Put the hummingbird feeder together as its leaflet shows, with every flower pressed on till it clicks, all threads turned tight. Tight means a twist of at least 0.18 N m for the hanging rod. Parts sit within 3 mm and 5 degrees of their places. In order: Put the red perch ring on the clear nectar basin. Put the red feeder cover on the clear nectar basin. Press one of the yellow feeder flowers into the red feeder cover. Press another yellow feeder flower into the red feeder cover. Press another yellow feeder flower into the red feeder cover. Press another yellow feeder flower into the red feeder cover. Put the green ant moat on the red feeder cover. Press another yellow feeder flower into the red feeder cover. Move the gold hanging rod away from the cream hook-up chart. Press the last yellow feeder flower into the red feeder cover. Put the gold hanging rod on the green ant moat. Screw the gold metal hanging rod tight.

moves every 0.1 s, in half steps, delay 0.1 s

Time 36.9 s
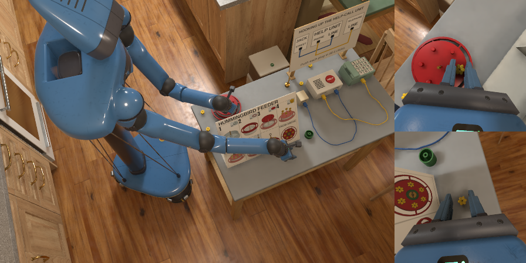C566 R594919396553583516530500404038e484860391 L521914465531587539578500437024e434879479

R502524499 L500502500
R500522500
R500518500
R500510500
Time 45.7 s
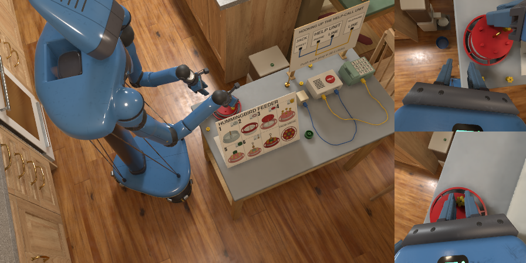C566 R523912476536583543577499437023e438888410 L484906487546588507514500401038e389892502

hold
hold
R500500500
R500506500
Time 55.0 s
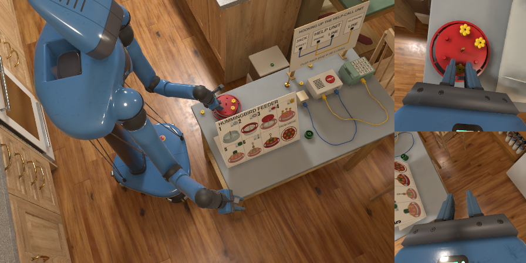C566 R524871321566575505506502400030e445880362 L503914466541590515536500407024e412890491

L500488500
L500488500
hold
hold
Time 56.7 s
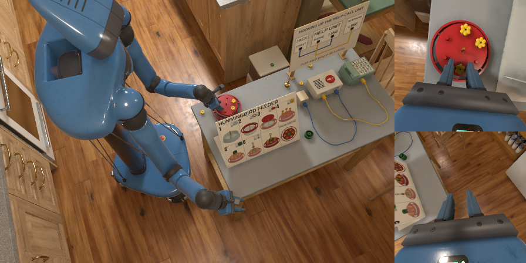C566 R522874315563577503503502400030e444879359 L503913466541590515536500407031e413889490

R447548417498512518500 L459484494502510499500
R442548423498510518500 L439504493500514500500
R441548429500510517500 L426524495500518500500
R443546435499510516500 L427530497500518500500
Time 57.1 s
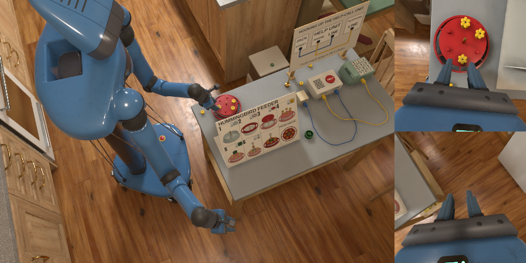C566 R509886295551586498494501400030e441877353 L491913465543590511525500403038e402892495

R448542443497508514500 L438526495500516500500
R464532459498504511500 L458518495500510500500
R481522477500502507500 L474512498498506501500
R494512492499502503500
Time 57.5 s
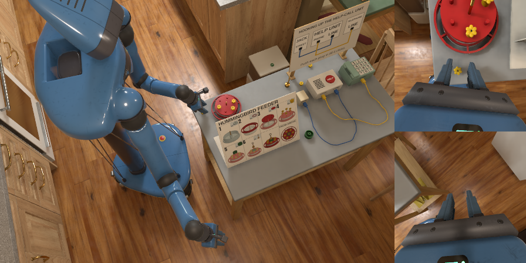C566 R500893286544590496491500400030e439876350 L481917464544590508517500402038e392892501

hold
hold
hold
L497508499
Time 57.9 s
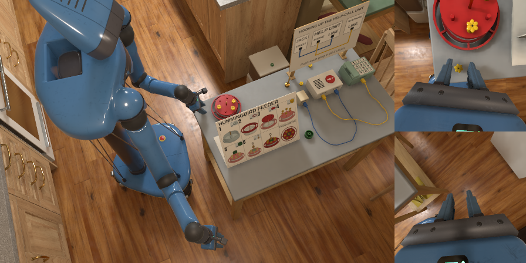C566 R500894286544590495490500401030e439877351 L480917464543590507516500401038e392892501

L497518499
L500524500
L500526500
L498524501
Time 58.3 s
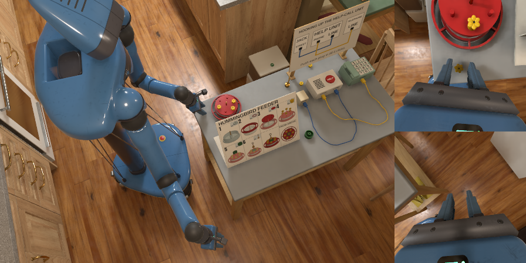C566 R500894286544590495490500401030e439877351 L480922464543590507517500401038e391892502

L498518501
L498510501
L500502500
hold
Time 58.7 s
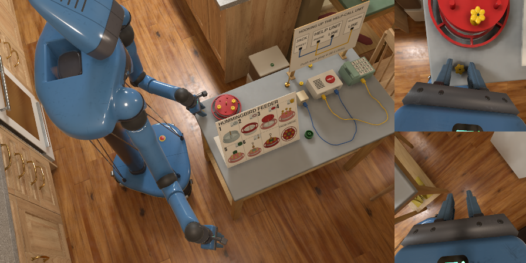C566 R500894286544590495490500401030e439877351 L480925464543590507516500401038e390892502

L500500500502500499462
hold
hold
L500498500
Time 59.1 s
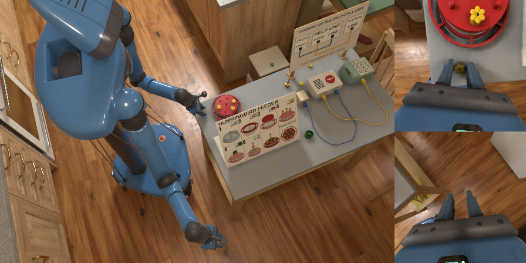C566 R500894286544590495490500401030e439877351 L480925464544590508516500401024e390892502

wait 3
L500500500
hold
hold
L500488500
L504474499
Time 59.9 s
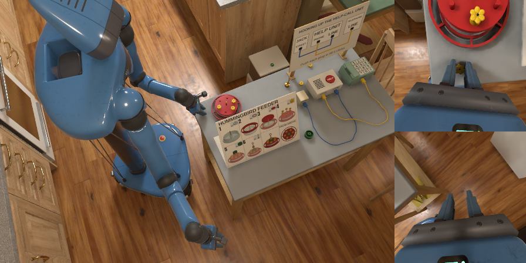C566 R500894286544590495490500401030e439877351 L480925464543590508516500401023e390892502

L522456497500504500500
L538442495500508500500
R500500500 L552432491500508500500
L561432487500510500500
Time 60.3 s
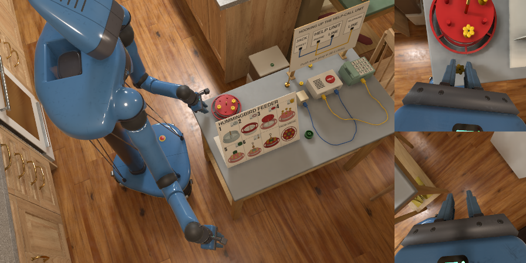C566 R500894286544590495490500401030e439877351 L488912463544590505512500401023e399892497

L572444484500512500500
L578462482502512499500
L573492486502512499500
L564516490499512498500
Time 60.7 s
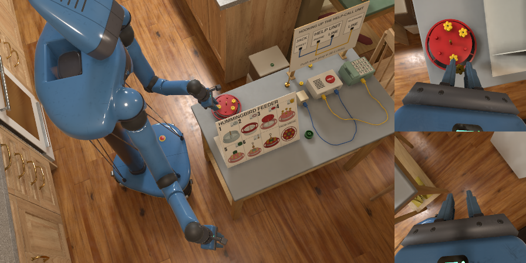C566 R500894285544590495490500401030e439877351 L504904459544590502503501400023e415889490

L548526496499510498500
L533526499500506500500
L517522500
L504516499
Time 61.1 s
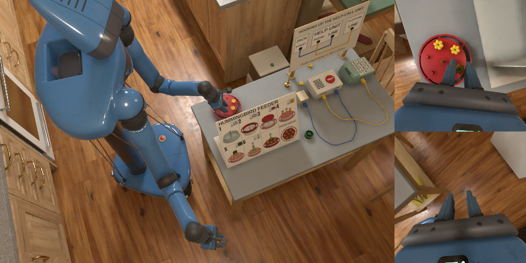C566 R500894286544590495490500401030e439877351 L512909459544590499498501400023e419887489

L500508500
hold
hold
hold
L500502500
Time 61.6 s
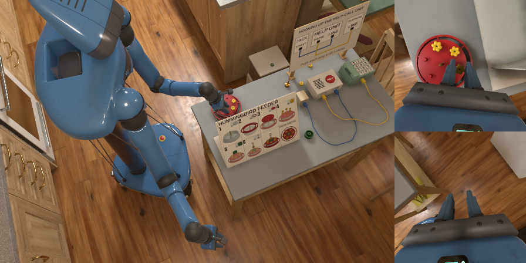C566 R500894286544590495490500401030e439877351 L512911459544590499498501400023e419888489

L499504498
L497508499
L498512501
L501514502
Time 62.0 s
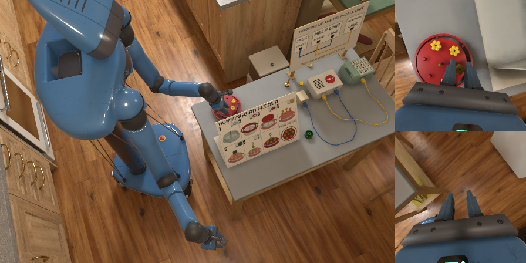C566 R500894286544590495490500401030e439877351 L512912459544590499498501400023e418888489

L500514500
L500514500
L500518500500502500500
L500522500
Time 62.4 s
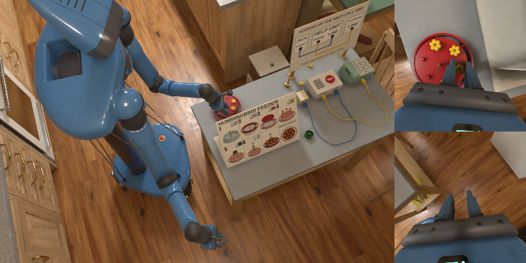C566 R500894286544590495490500401030e439877351 L512914459545589499497500400023e417888490

hold
L500522500
L500520500
L500512500
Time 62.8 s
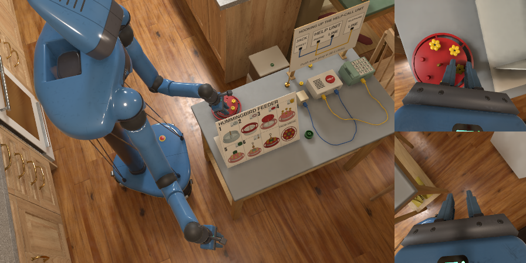C566 R500894286544590495490500401030e439877351 L512914459546589499497500400023e417888490

L498504501
L500496500
L500488500
L500488500
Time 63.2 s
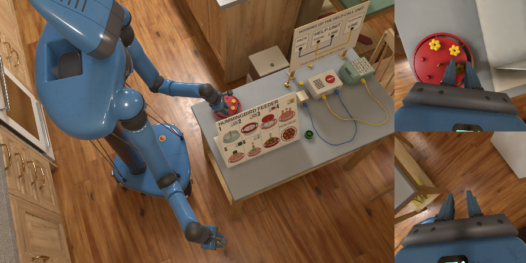C566 R500894286544590495490500401030e439877351 L512913459544590499497500400023e418888490

hold
hold
hold
L500506500
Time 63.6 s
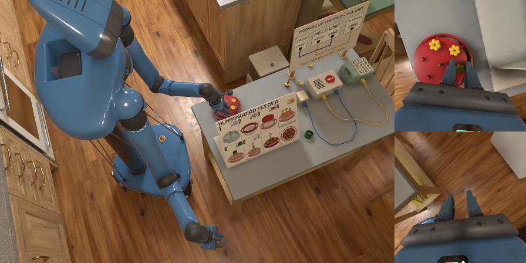C566 R500894286544590495490500401030e439877351 L512913459544590499497500400023e418888489

L500510500500500500510
L498508501500500500507
hold
hold
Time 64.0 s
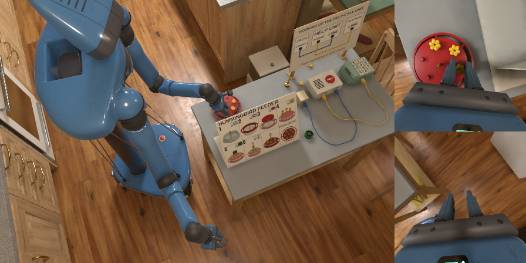C566 R500894286544590495490500401030e439877351 L512914459544590499497500400029e417888490

L500500500
hold
hold
hold
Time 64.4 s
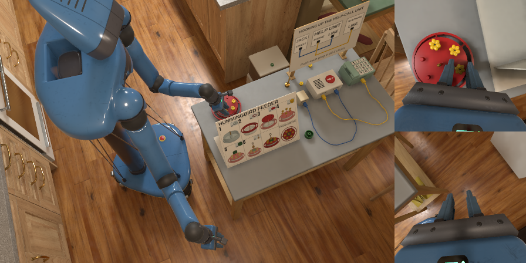C566 R500894286544590495490500401030e439877351 L512914459544590499497500400030e417888490

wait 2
L500488500
L500472500
L499448503
L500432510500498500500
